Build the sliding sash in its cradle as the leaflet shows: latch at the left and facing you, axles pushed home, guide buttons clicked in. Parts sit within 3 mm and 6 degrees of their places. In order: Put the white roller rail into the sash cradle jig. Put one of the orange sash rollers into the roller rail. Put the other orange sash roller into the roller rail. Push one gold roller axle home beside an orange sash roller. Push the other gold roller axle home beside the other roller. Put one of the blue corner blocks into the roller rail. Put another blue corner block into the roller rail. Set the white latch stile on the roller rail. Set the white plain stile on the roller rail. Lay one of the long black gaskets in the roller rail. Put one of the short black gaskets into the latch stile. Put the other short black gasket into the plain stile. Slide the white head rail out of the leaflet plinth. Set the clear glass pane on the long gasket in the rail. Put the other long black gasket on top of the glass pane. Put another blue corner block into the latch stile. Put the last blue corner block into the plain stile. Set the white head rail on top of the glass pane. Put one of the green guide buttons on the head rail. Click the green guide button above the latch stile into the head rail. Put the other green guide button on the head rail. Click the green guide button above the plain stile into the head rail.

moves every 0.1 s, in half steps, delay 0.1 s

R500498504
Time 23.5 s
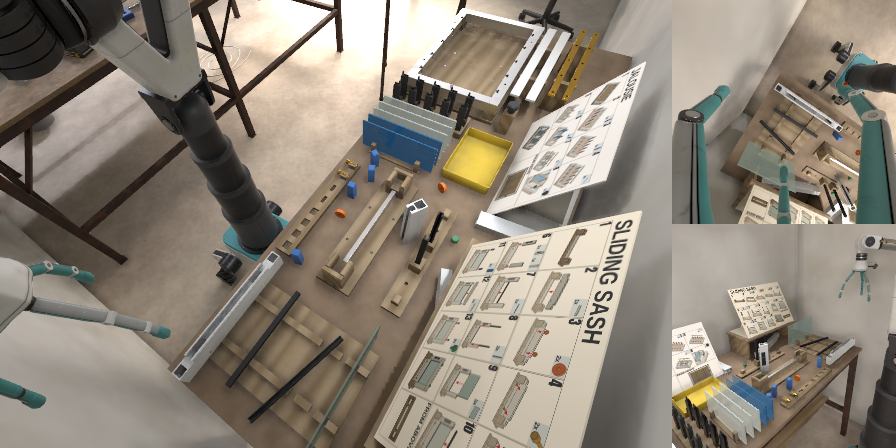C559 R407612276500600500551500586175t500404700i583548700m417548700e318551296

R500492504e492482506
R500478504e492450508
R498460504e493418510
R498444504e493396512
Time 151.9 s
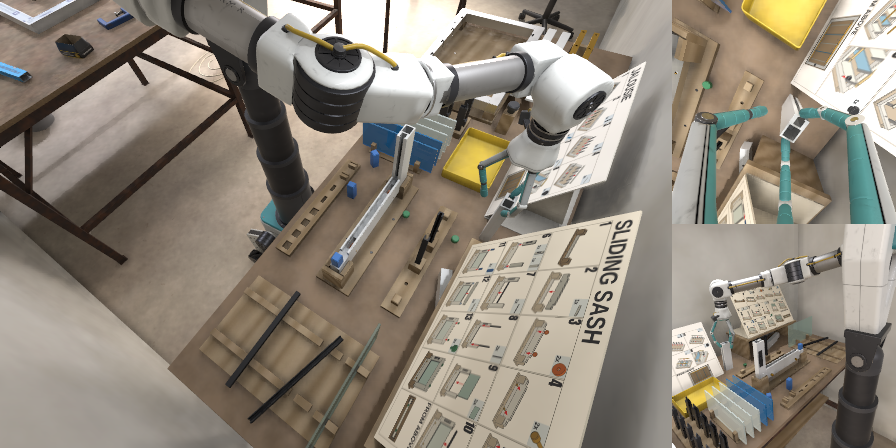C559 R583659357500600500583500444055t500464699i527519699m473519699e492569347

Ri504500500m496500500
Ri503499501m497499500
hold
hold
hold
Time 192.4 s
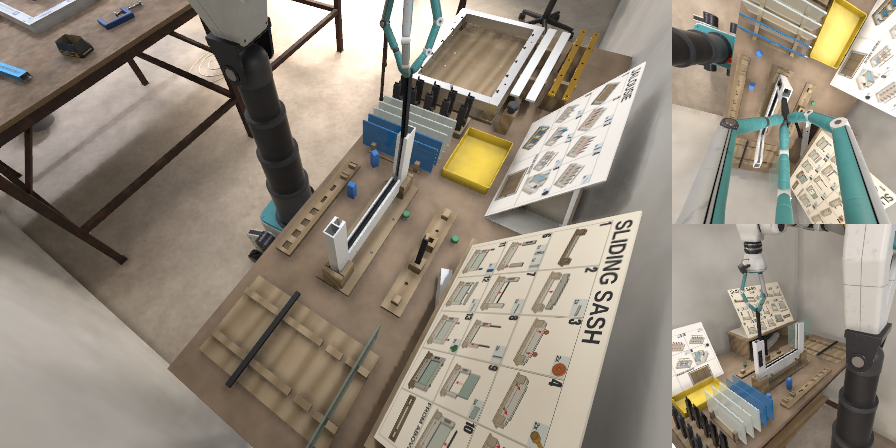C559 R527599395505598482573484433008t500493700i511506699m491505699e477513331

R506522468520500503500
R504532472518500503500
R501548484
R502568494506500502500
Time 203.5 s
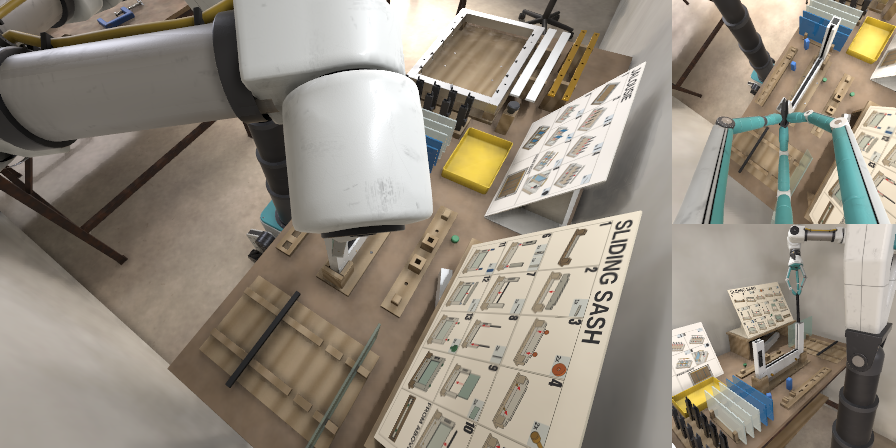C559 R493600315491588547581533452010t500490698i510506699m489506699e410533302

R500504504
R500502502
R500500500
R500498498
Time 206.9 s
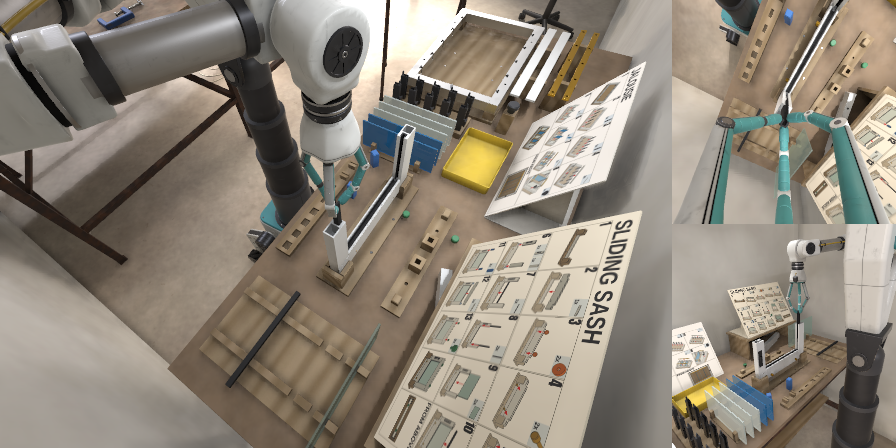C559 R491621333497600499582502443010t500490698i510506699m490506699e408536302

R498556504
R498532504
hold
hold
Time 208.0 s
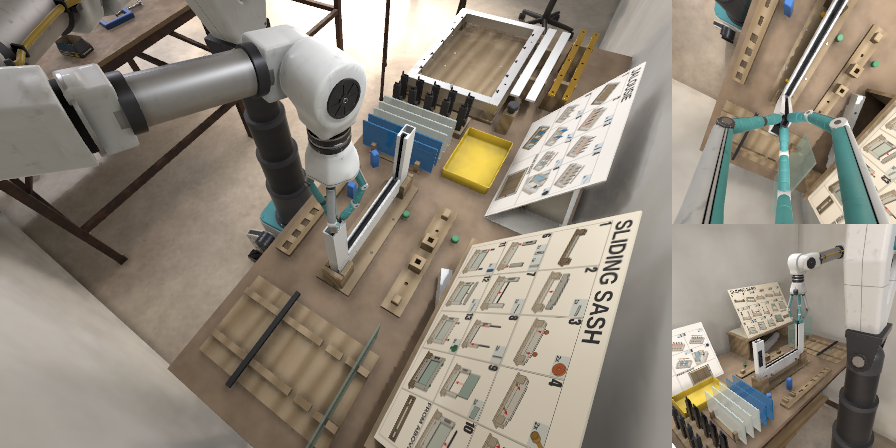C559 R490633333498600498582500443011t500489699i511506700m489506700e409540302

Rt500498500i502501499m498501499
Rt500497500i502501500m498502500
Rt500496500i503502500m497502500
Rt500496500i503502500
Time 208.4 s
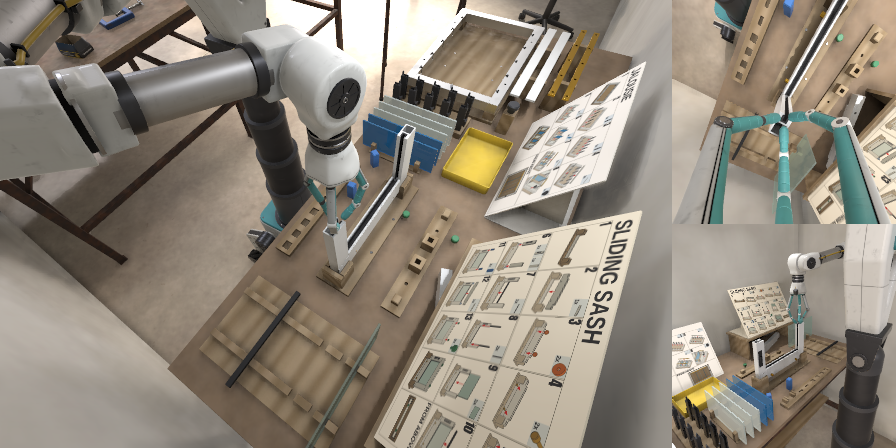C559 R490633333498600498582500443016t500487699i513507699m487508699e409540302

Rt500497501
Rt500498501
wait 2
R500486502
R500466502
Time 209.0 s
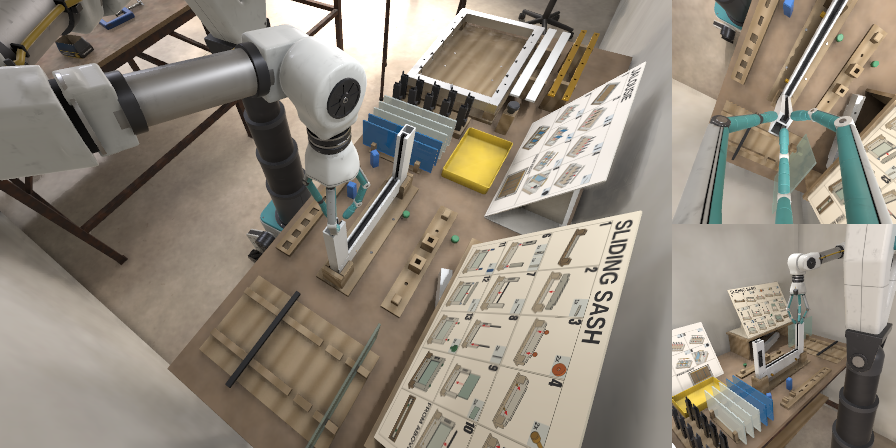C559 R490633333498600498582501443023t500482700i516509699m485509700e409540302

R500458504
R498468504
hold
hold
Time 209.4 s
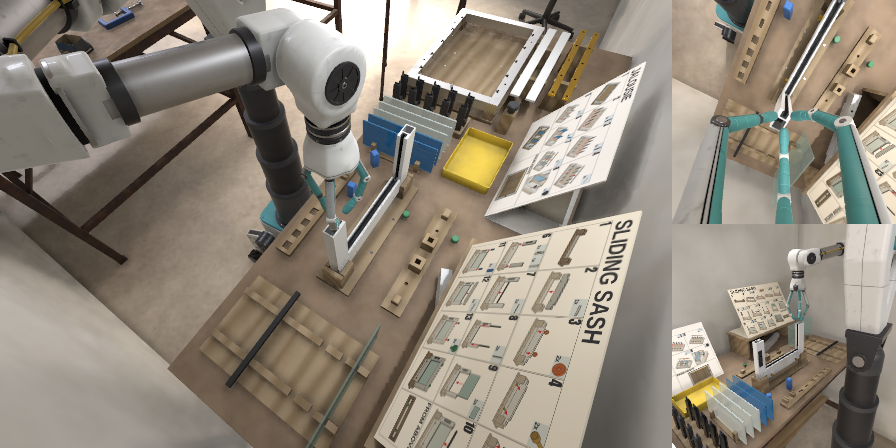C559 R491628333498600498582500443023t500482700i516509699m485509700e408538302

hold
R506482504500494502500t500497500i502501500m498501500
R514472503500486504500t500492500i506504500m493504500
R536480500501466510500
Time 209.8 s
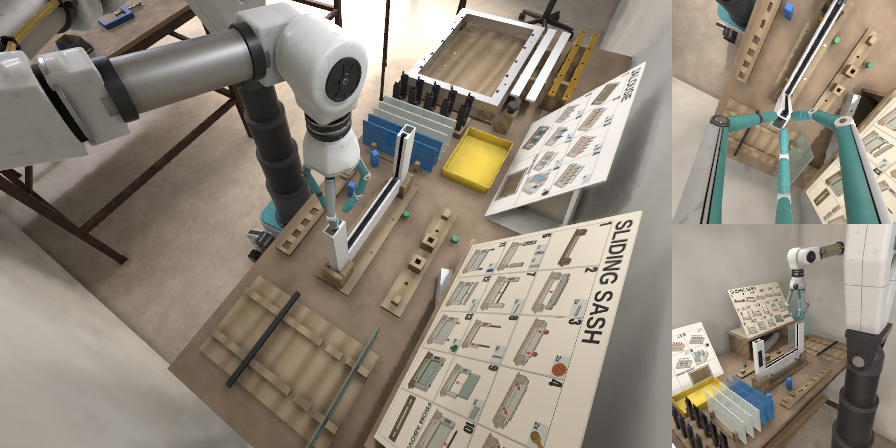C559 R491625333498600498584501445029t500479700i518510699m482510700e409537302

R556504499501446514500
R572528500499432518500i502501500e608492504
R578540500497428518500
R576544502493428518500
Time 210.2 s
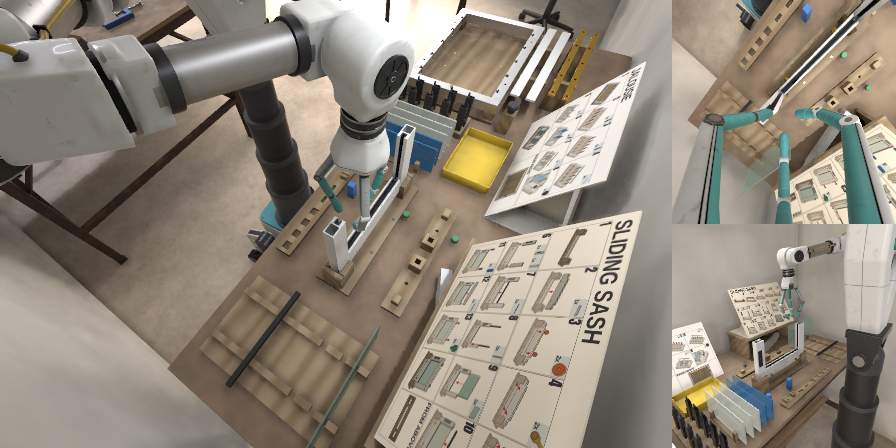C559 R500627332490599497596509472039t500474700i522513699m478513700e421536302

R574544502491426517500
R574546504491426517500
R574546502489426515500e604516532
R572546504487426513500e592516533
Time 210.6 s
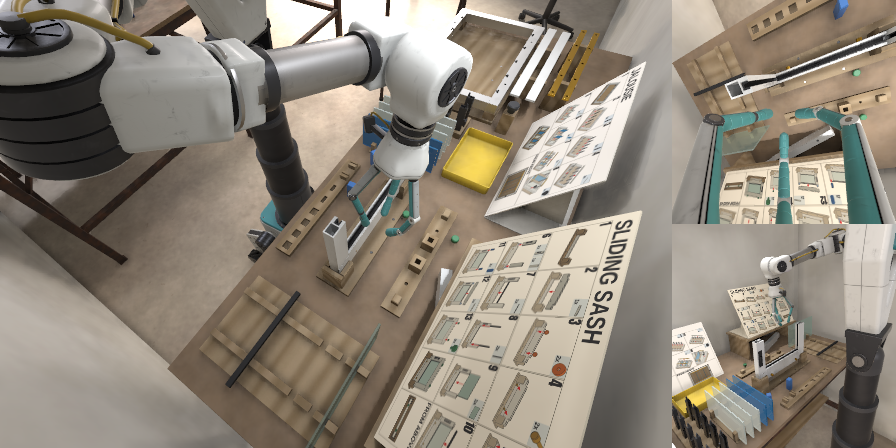C559 R513636331483598486597519515039t500474700i522513700m478513700e442537306

R570546504485426511500e588516537
R570546504484426509500
R570546502482426509500
R568546502482426507500
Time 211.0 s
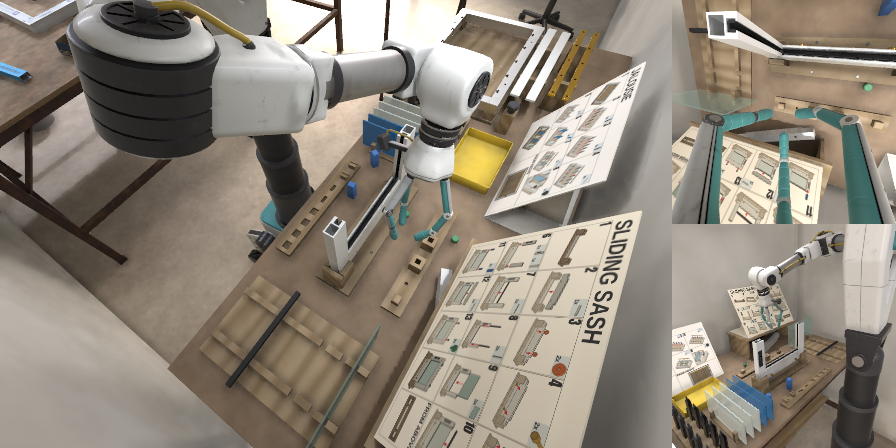C559 R526644330485595471580529553039t500474700i522513700m478513700e459540312

R568546502480426505500
R566548502480428501500e540524526
R566552500480428499500e531524522
R562564501482428497500e525536519
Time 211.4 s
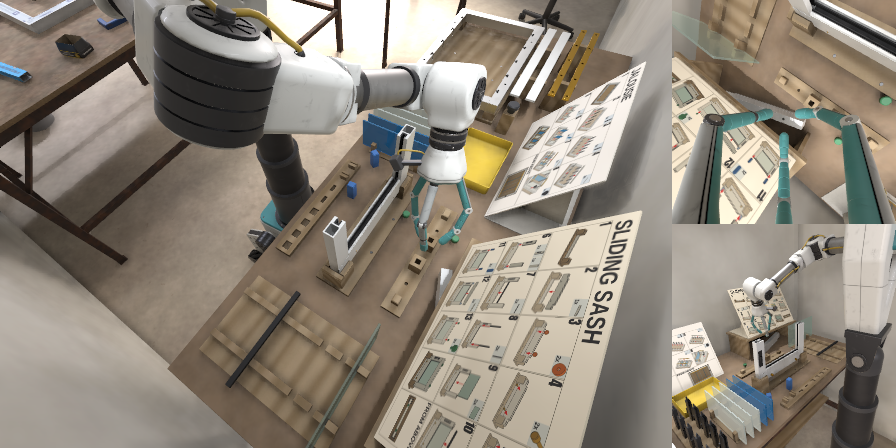C559 R539652329498590457550539578039t500474700i522513700m478513700e469544318

R558578501482432497500e509566512
R546592501486446497500e496588508
R530600502492462496500e486604507
R514588501496480496500e484588507
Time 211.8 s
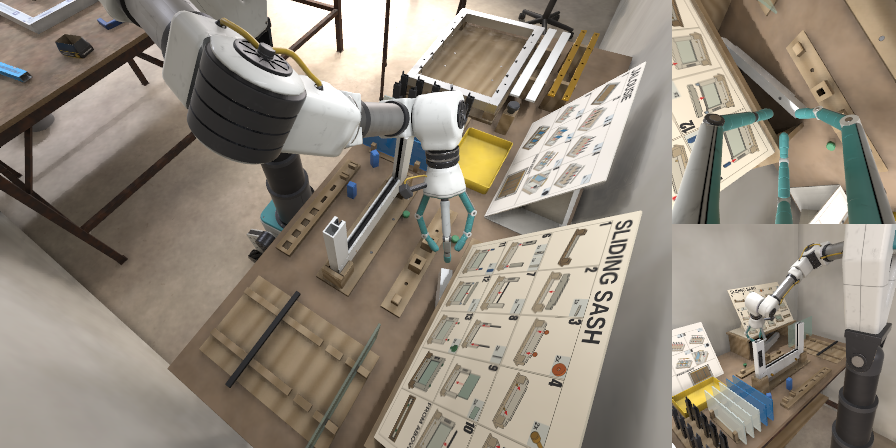C559 R549666328516586451519546587039t500474700i522513700m478513700e472554322

R504568502e490564509
R500538502
hold
hold
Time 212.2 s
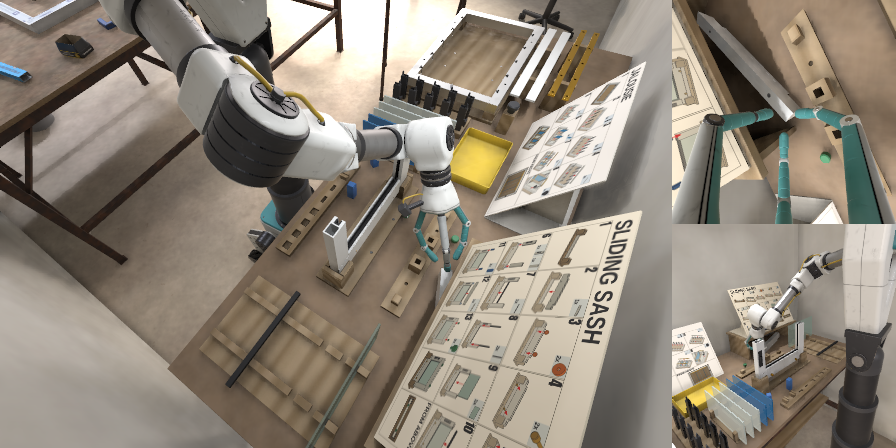C559 R551677328520585451514547587039t500474700i522513700m478513700e471566323

R498500502
hold
hold
hold
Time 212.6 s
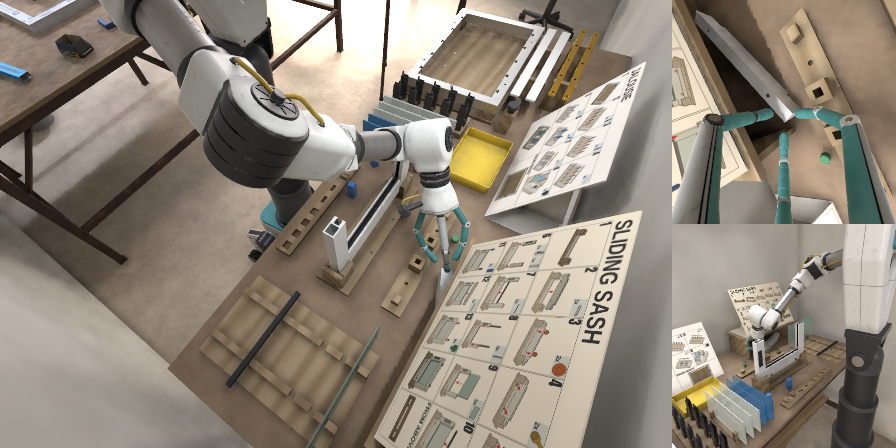C559 R551678328520585451514547587039t500474700i522513700m478513700e471566323

R502504496494498506500
R505514490491494511500
R509518489489494513500
R509518489491494511500e517524521
R508516494e505530514
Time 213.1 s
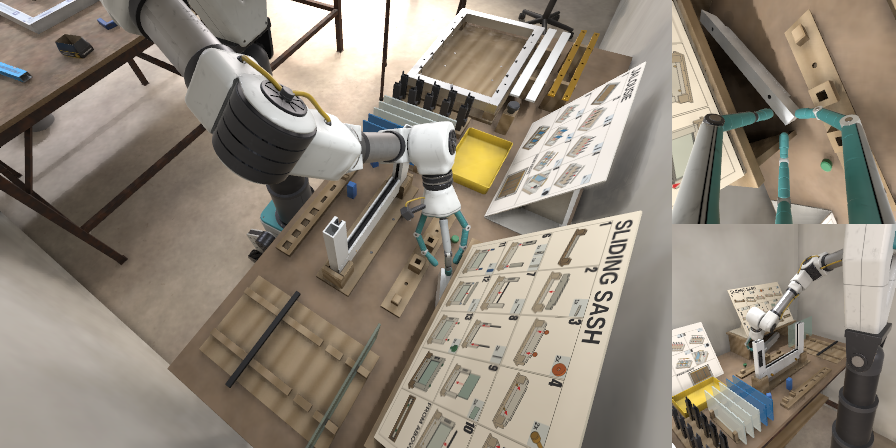C559 R552680326517583447509552585039t500474700i522513700m478513700e474568327

R504514496496498504500e496530508
R502508498e498522506
hold
hold
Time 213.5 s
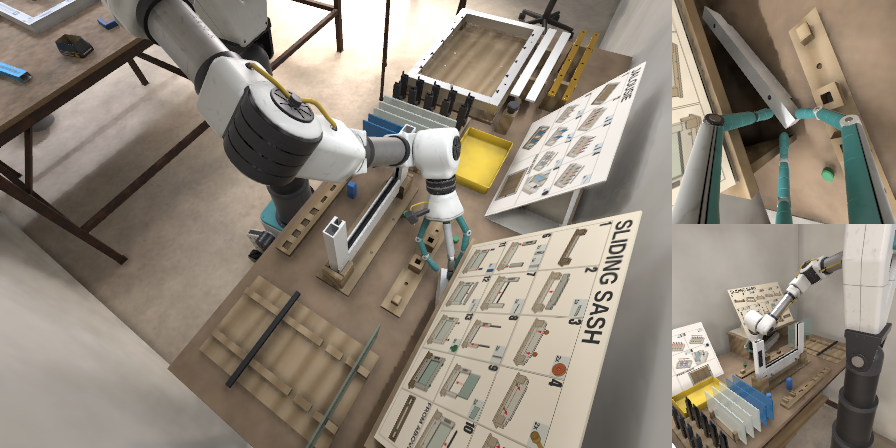C559 R553683325515583446507554584039t500474700i522513700m478513700e474572328

hold
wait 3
R500500500
R498502496
R498506492
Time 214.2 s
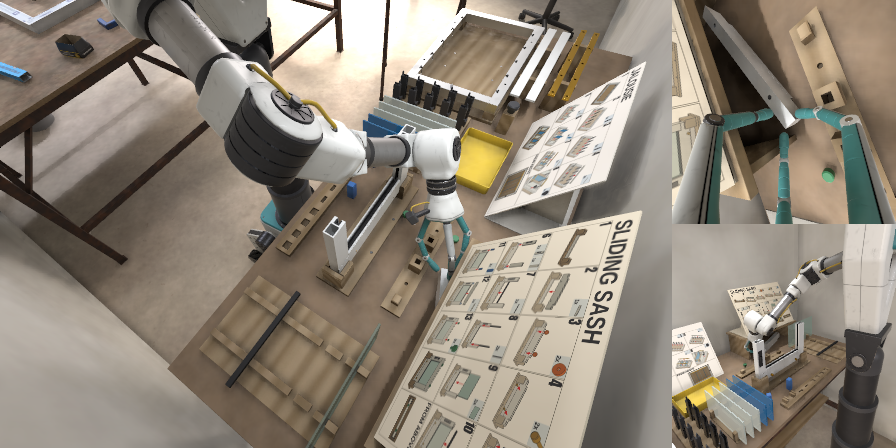C559 R553683325515583446506554584039t500474700i522513700m478513700e474572328

R497506490500500498500
R497506490
R498506492
hold
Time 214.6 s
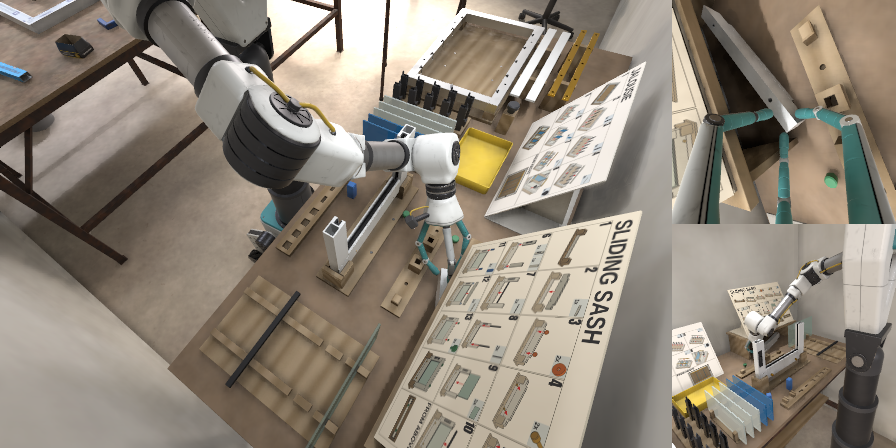C559 R553684323516583446507554584039t500474700i522513700m478513700e473573328

R498500500
hold
hold
Rt500505500i496498500m505497500
hold
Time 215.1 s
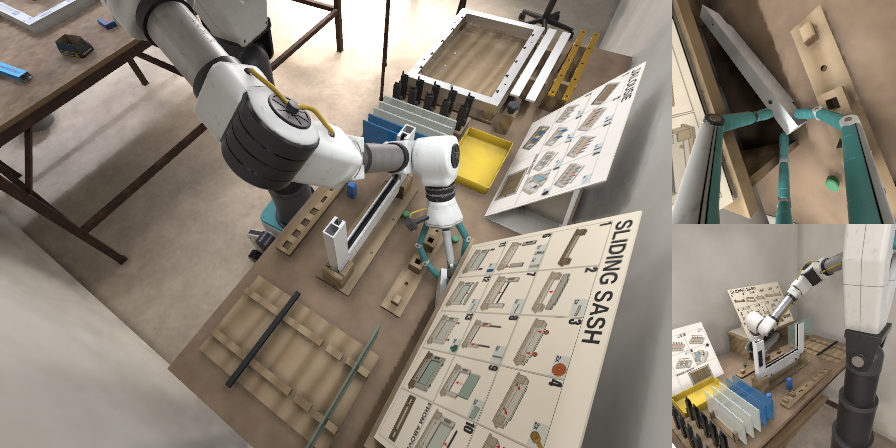C559 R552685322516583446507554584037t500475700i521512699m478513700e473573327

Rt500505500i496498500
Rt500505500i501500500m501500500
Rt500503499i496498499m505497498
Rt500508497i488493496m513493495
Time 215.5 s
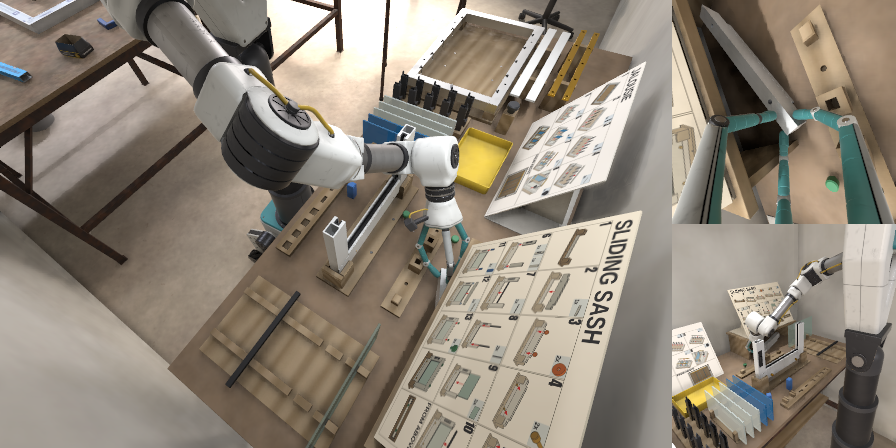C559 R552685322516583446507554584029t500481700i520511699m481511700e473573327

Rt500513495i479488493m521488492
Rt500515494i476487490m524487490
Rt500510496
Rt500507498i475490491m524492491
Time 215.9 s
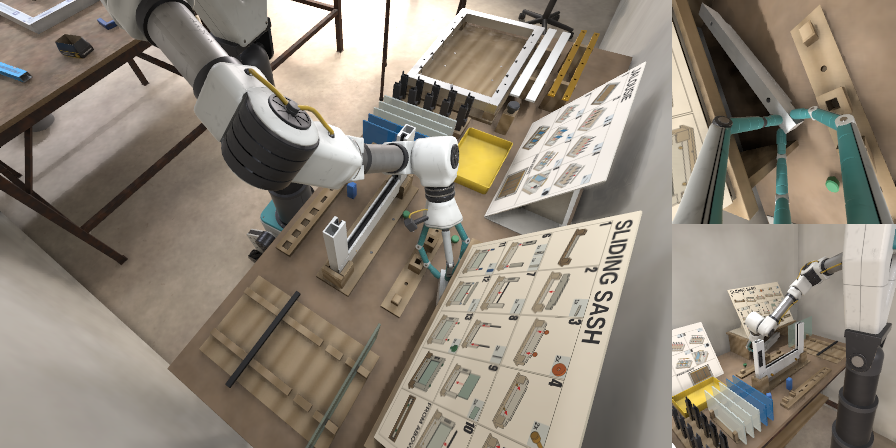C559 R552685322516583446507554584016t500493694i518507699m484504698e473573327

Rt500504499i475490490
Rm524492491
Rm525493491
Ri474490490
hold
Rm525494491
Ri474491490
Rt500503500m526494490
R498496502m526495490
R496496500502500500500
